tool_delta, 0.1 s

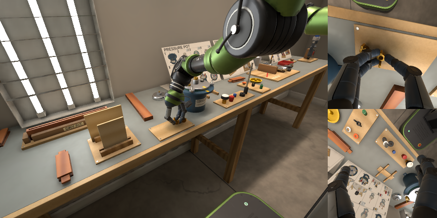R 446 186 902, 0 100 0, -15 0 -99, 126, tips 0 -80 142, 12 79 144, -12 79 144. L 39 402 589, 5 100 4, -79 6 -62, 7, tips 0 12 145, 12 -12 146, -12 -12 146. Base. Camera 428, -2 50 87, 100 4 0

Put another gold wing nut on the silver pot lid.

R500500500t500499500i500500500m500500500 L500499471500500500493t500490496i500509496m500509496 B500500500
